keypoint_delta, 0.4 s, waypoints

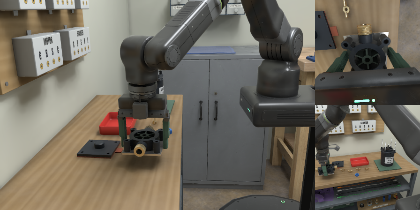R -40 317 711, 0 100 0, 99 0 -15, 94. Camera 370, -1 30 96, 100 3 0

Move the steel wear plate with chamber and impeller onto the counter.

R498529495512500499492499502
